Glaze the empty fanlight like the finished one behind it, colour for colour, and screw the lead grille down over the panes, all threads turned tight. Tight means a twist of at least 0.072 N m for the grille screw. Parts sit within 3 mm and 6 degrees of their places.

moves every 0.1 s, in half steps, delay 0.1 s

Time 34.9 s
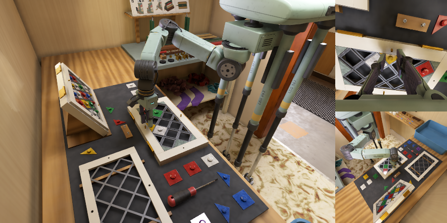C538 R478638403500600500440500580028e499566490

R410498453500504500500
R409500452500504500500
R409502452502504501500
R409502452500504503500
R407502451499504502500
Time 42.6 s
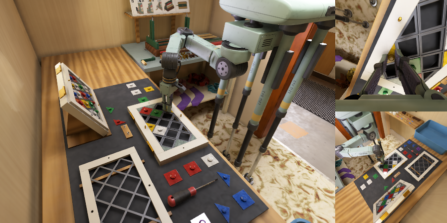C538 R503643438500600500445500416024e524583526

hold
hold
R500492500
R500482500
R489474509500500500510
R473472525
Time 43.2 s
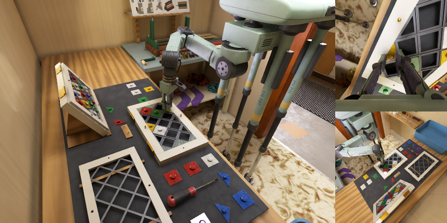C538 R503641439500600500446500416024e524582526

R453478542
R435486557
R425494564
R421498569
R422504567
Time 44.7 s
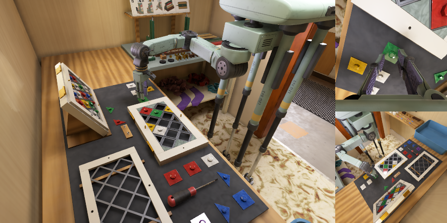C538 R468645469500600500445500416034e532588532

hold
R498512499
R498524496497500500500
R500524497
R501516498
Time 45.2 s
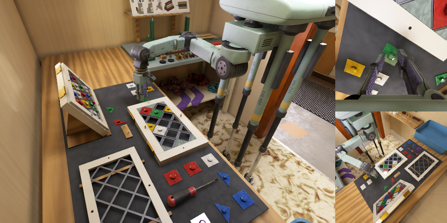C538 R467648469500600499445499416034e532590532

R501510498
R500506500
hold
hold
R500500500500500500466
hold
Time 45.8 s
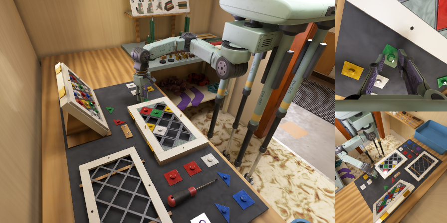C538 R468650469500600499445499416034e533591532

hold
hold
hold
hold
hold
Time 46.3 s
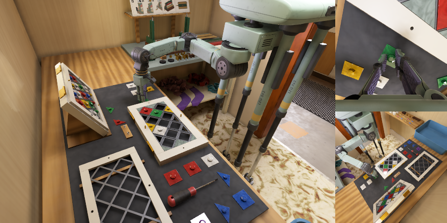C538 R468650469500600499445499416020e533591532

hold
R500498500
R500488500500502500500
R501474498500504500500
R509460487500510500500
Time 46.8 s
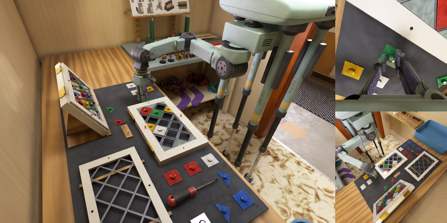C538 R468649469500600499445499416020e533591532

R519450474501518498500
R534452453501524498500
R546464435500526500500
R552476427500526500500
R553486425498524499500
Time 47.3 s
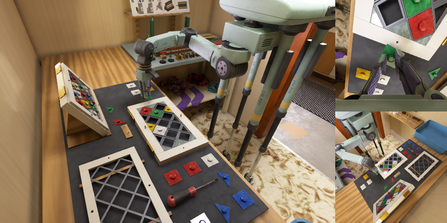C538 R474638459499600500432500427020e530583530

R556494422498526499500
R556498422498526499500
R555500423500526500500
R556500422500526497500
R555500423498524499500
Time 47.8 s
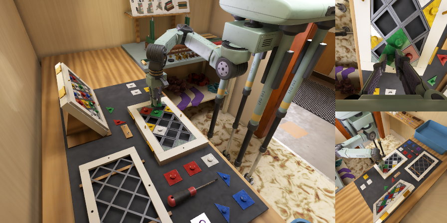C538 R489636438499600500416499445020e521578523

R556500422498524499500
R556502422498526499500e448482438
R553504425500526500500e448484436
R549508432500526500500
R542512441498524499500
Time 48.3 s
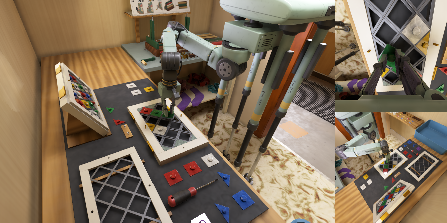C538 R504636418500600500406500466020e508572508

R528516461498518499500
R514518480498512499500
R505514493
R501508498
hold
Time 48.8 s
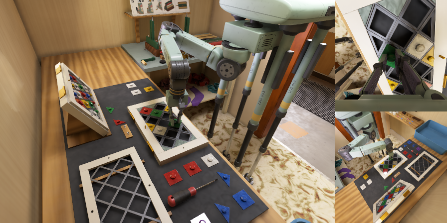C538 R510641409500600500402500480020e502571498

R500502500
hold
R500500500
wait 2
R500502500502500501500
R503506500
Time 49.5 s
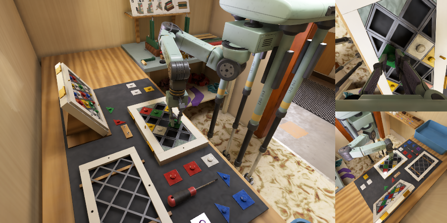C538 R511641409500600499402500480020e502571498

R503510500502498501500
R500510500
R500508500
hold
R500504500
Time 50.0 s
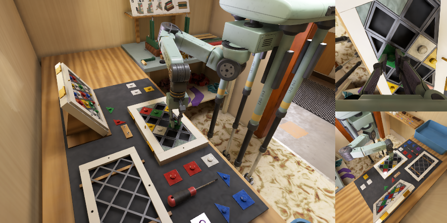C538 R511643408499600500402500479020e501571497

R500502500
hold
hold
R500500500500500500510
R500500500500500500509
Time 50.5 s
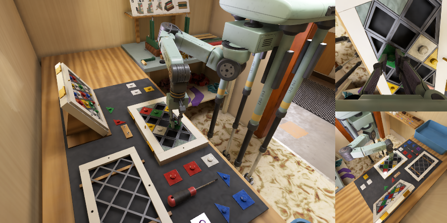C538 R511643409500600500402500479021e501571497

hold
hold
R500494500
R500482500498500499500
R508474489
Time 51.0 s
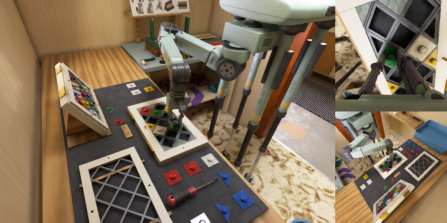C538 R511642408500600500402500479029e501571497

R521474471
R534478448
R546486429
R554492421
R556496417
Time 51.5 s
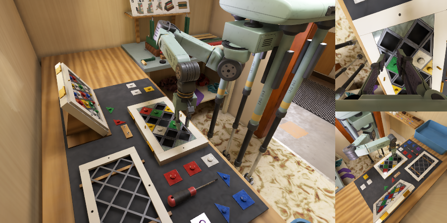C538 R519637396500600500402500479029e497567486

R554498421
R556500417e481498388
R555500419e480526390
R554500421e489528391
R554500418e502512391
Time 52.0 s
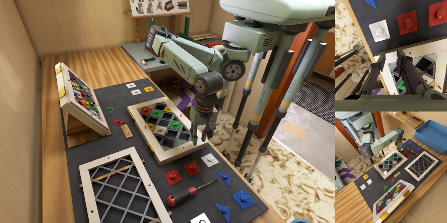C538 R534636375500600500402500479029e490566456

R555500419
R554504421
R554508421
R550514427
R541522439
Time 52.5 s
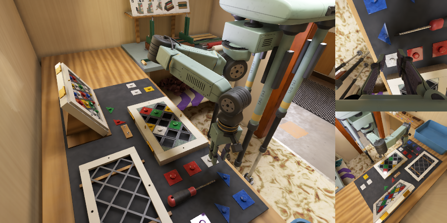C538 R549638353500600500402500479029e494567427

R529528457
R513528478
R506522492
R501514498
R500506500
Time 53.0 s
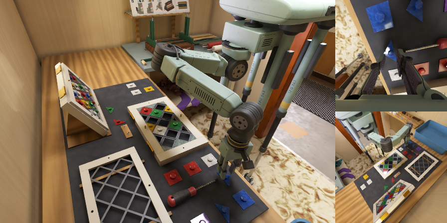C538 R554644345500600500402500479029e498570414

hold
hold
hold
R503512500
R505524496
R505524496
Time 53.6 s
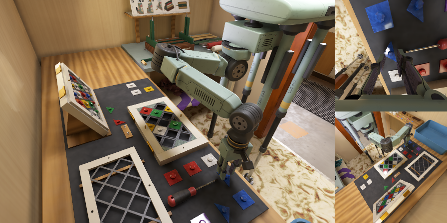C538 R554646345500600500402500479029e498572414

R501518498
R500510500
hold
R500502500
R500500500502500501471
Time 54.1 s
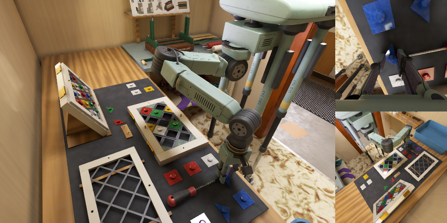C538 R555650344500600500402500479029e498573413

hold
R500500500
hold
hold
hold
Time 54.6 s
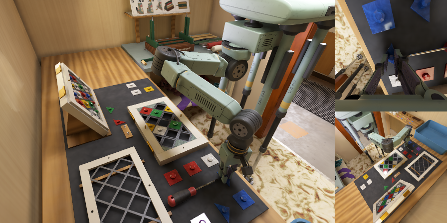C538 R555650344500600500402500479014e498573412

hold
hold
R500498500
R500488500
R498476503
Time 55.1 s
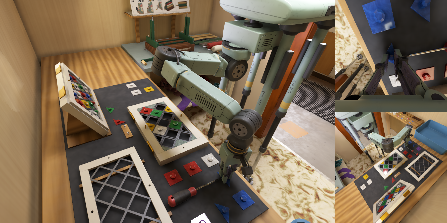C538 R555649344500600500402500479013e498573412

R489460512
R477450523
R455452542
R437462558501500498500
R428476569
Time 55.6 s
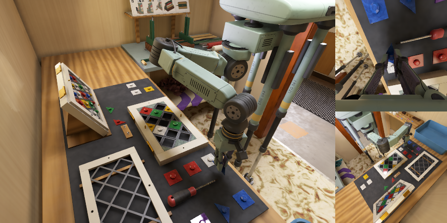C538 R548638351500600500402500479013e496568421

R426488573
R426496573
R423500573
R424500571e492514605
R423500573
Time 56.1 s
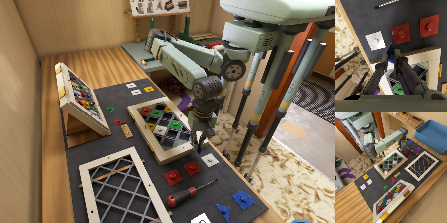C538 R528636370500600500402500479013e490567449

R426500573
R426500573
R426500573
R426500573
R424500571
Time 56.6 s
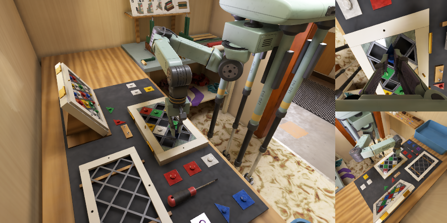C538 R508636390501600500402501479013e492571477

R424500571
R423502573
R426502573
R426502573
R428504569
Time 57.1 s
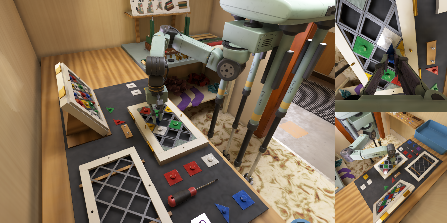C538 R488636410501600500402501479013e500575497

R434508561499498502500
R447512550
R467516533
R483518517
R494516505
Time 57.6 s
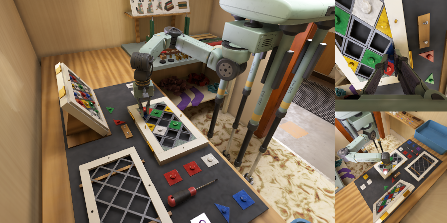C538 R474639423500600500402500478013e506578508

hold
R500504500
hold
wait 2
R501502498
R500504497500502500500
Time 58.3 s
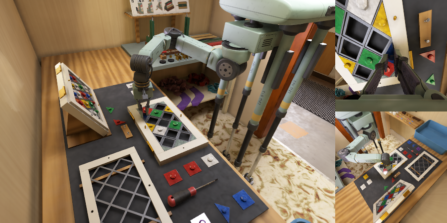C538 R473641423500600500402500478013e506579508

R500508497
R500510500
R502508501
R500506500
hold
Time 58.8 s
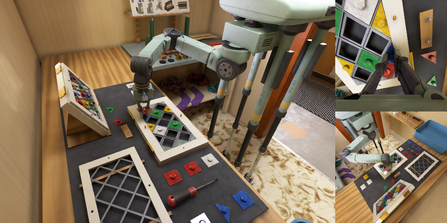C538 R473643423500600500402500479013e506580508

hold
hold
R500500500501500498510
hold
hold
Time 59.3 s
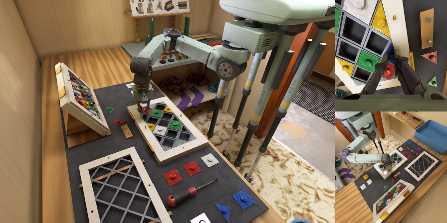C538 R473643423500600500402501479016e505580507

hold
R500492500
R500482500
R488474506500506500504
R467474516500516500500
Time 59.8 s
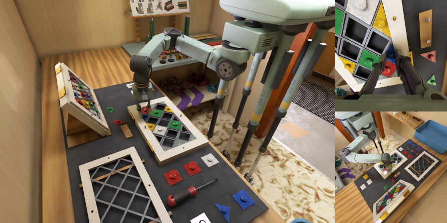C538 R473641423501600500402501479024e505579507

R445478525500522500500
R428486532500526500500
R421494535502526501500
R419498538502528501500
R419500538502528501500
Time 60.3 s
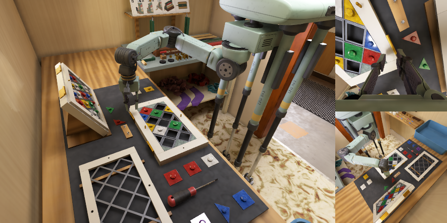C538 R457637431501600501400501501028e505577507

R416502538499528502500
R420504536499526502500
R420508536502526501500
R427516534502526501500
R435524530500526503500
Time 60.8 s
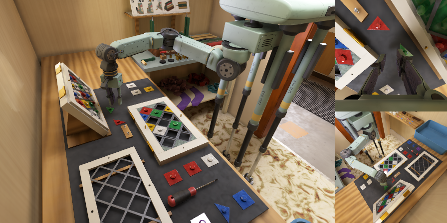C538 R435638441501600500403501526028e502579502

R455530522500522503500
R475530511500516503500
R490526503
R497514500502502501500
R500506500
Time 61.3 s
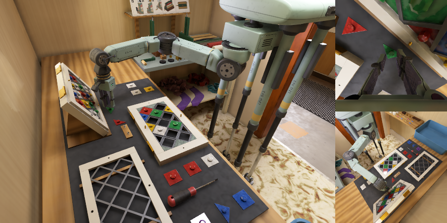C538 R426645445501600500408500540028e499583498

R501502498
hold
hold
hold
R498512499
R498522496497500500500
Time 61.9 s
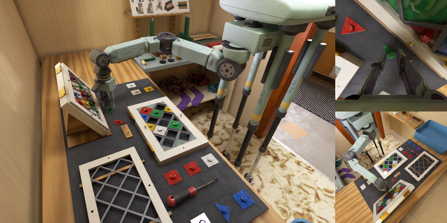C538 R426645445500600501408500540028e499583498

R498522496
R500516500
R500510500
R500506500500500500472
hold
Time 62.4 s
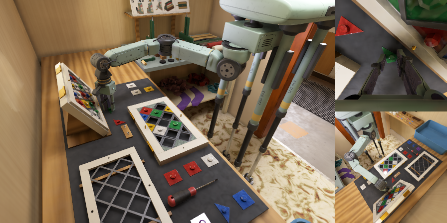C538 R426650444500600500408500540027e498585498

hold
hold
hold
hold
hold
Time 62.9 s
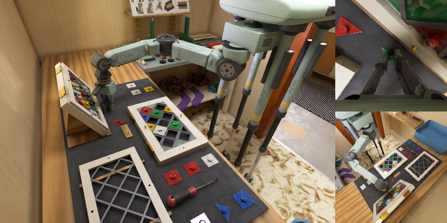C538 R426650444500600500408500540014e498586498

hold
R500498500
R500488500
R504474498500498500500
R515458493500490500500
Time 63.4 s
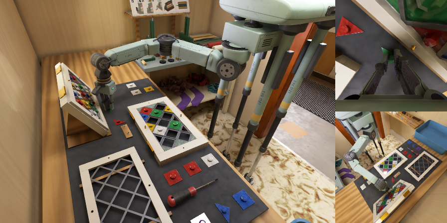C538 R426648444500600500408500540013e498585498

R528450488500480500500
R543456481500468500500e513484517
R555468478500458500500
R560480474500448500500
R564486472500438500500
